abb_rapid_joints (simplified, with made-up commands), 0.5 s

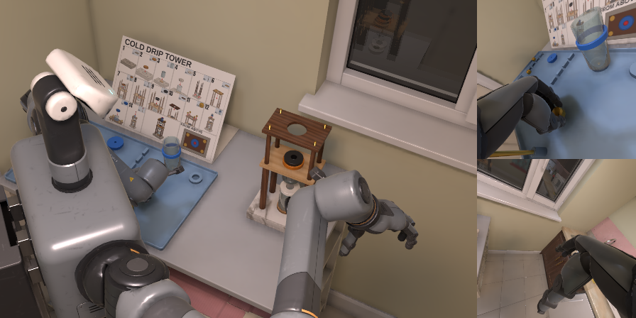R joints 79 94 -65 133 75 -69 64, 542 -224 1338, 0 0 -100, 100 0 0, 96, tips 17 -13 122, 29 106 123, 6 107 125, -18 107 121. L joints -5 65 -56 98 19 -76 157, 281 483 821, 0 0 -100, 24 -97 0, 17, tips 16 -30 124, 25 -63 125, 6 -63 125, -13 -40 61. Torso joints 867. Base. Camera -14 -780 2315, 30 62 -72, 91 -40 3
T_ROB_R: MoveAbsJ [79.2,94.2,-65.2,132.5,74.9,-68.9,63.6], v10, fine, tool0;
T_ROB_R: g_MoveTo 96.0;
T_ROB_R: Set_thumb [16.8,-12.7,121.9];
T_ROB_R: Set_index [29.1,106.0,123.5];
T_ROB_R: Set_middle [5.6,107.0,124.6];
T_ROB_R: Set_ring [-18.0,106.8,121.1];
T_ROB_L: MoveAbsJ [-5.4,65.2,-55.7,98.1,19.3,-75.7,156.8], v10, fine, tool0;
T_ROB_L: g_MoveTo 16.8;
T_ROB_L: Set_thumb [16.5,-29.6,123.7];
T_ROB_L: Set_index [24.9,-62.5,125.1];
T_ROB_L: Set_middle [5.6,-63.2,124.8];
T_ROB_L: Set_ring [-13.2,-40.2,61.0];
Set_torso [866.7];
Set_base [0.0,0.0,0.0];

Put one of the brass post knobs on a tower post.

T_ROB_R: MoveAbsJ [79.1,94.2,-65.2,132.6,74.8,-68.8,63.7], v10, fine, tool0;
T_ROB_L: MoveAbsJ [-3.5,76.7,-51.9,115.9,21.7,-82.0,149.2], v300, fine, tool0;
T_ROB_L: g_MoveTo 1.9;
T_ROB_L: Set_thumb [18.4,-41.1,120.6];
T_ROB_L: Set_index [23.9,-55.1,123.1];
T_ROB_L: Set_middle [5.6,-58.1,122.7];
T_ROB_L: Set_ring [-13.2,-41.2,57.6];
Set_torso [867.6];
Set_base [0.1,0.1,0.0];
